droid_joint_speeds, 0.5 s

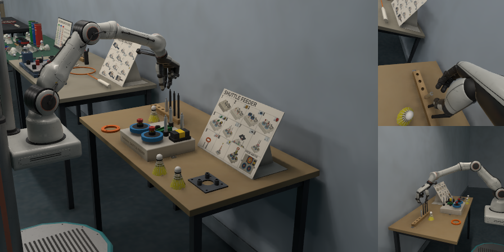R joints -12 37 72 10 46 -51, 783 234 183, -1 -2 -100, 79 61 -2, 28, tips 21 42 176, 34 91 178, 9 91 178, -14 57 94, -30 55 84. Torso joints 444. Base. Camera -409 -1990 875, 49 80 -35, 86 -52 0

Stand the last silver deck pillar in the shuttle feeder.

[-0.03, 0.23, -0.03, 0.16, -0.23, -0.04, 0.80, 0.000, 0.000, 0.000, 0.000, 0.000, 0.000, 0.000, 0.000, 0.000, 0.000, 0.000, 0.000, 0.000, 0.000, 0.000, 0.000, 0.000, 0.000, 0.000]
